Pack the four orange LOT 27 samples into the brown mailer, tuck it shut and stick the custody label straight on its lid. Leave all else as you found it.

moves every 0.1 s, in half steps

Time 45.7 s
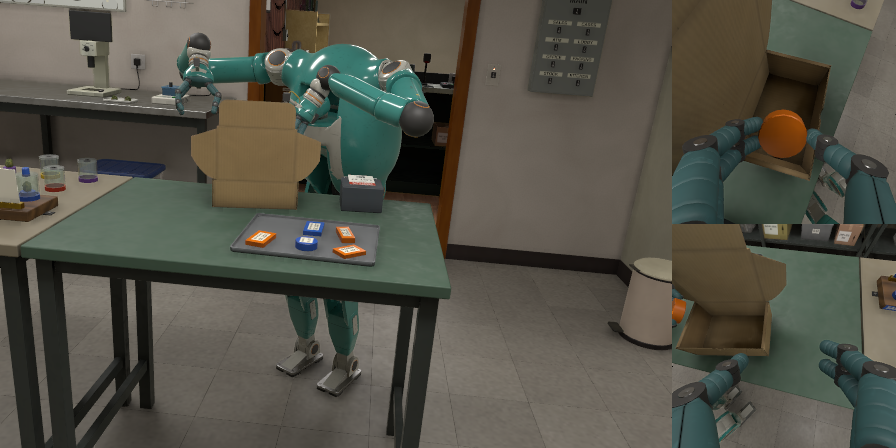C519 R403574702512577437402500482078t500452645i512547647m488547647e376557805 L468592679446582480465500594046t500532645i512469646m488468647e561564652

L494516498505498497500
L488536495511496491500
L477562493519492485500
L467582492524486476500
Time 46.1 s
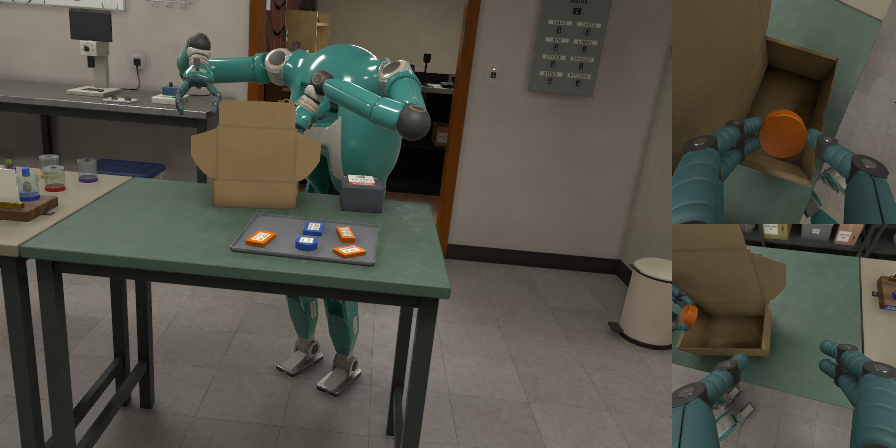C519 R403574702511577437402500482078t500452645i512547647m488547647e376557805 L467597678450585483463497593046t500532645i512469646m488468647e558567653

L468582491523478465500
L474568490514474457500
L482558490507476456500
L491556489505480461500
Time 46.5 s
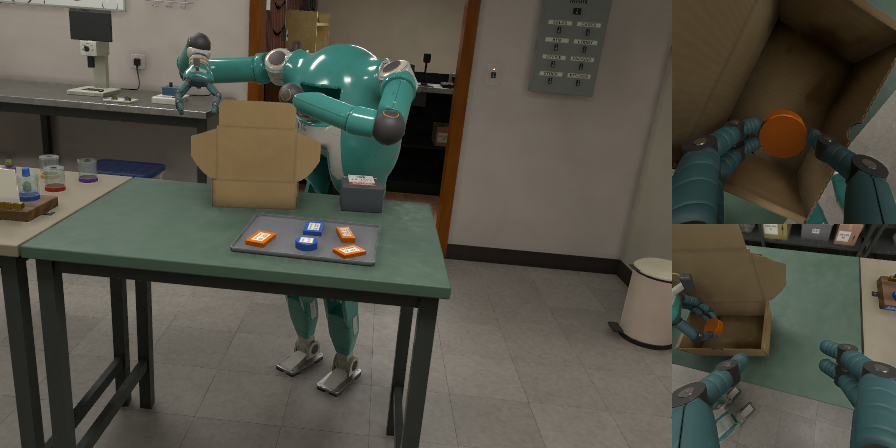C519 R403574701511577437402500482078t500452645i512547647m488547647e376557805 L461614676477597491447496585046t500532645i512469646m488468647e541571655

L495548490501488474500
L500540494499494489500
L500530497498498496500
L500524500
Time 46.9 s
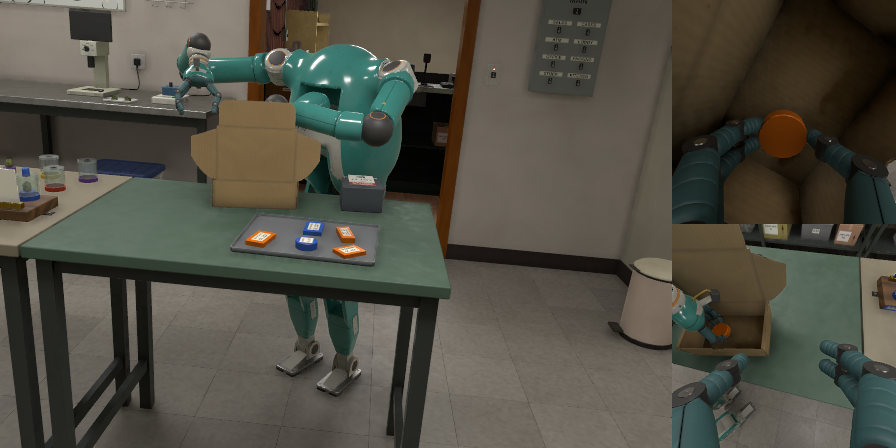C519 R403574702511577437402500482078t500452645i512547647m488547647e376557805 L461625674494599491440504580046t500532645i512469646m488468647e535573657

L499518501500500500500
L500512500
hold
hold
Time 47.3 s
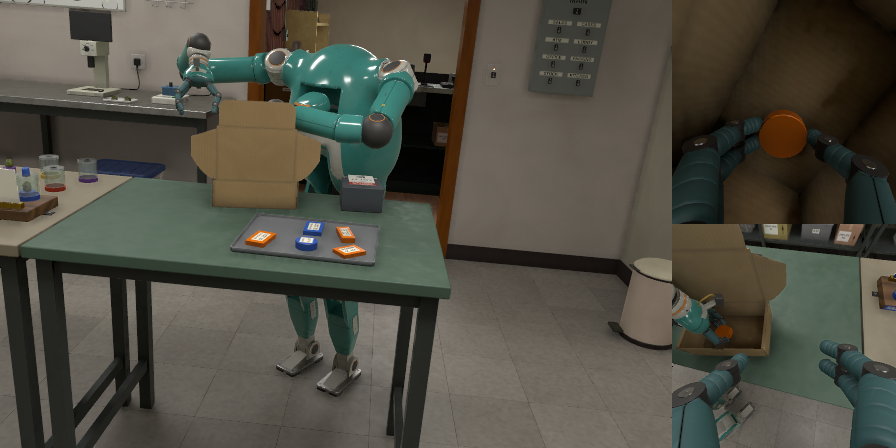C519 R403574702512577437402500482078t500452645i512547647m488547647e376557805 L461627674494599491440504580046t500532645i512469646m488468647e535575657

L500500500
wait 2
L500502500
L500504500
L500504500
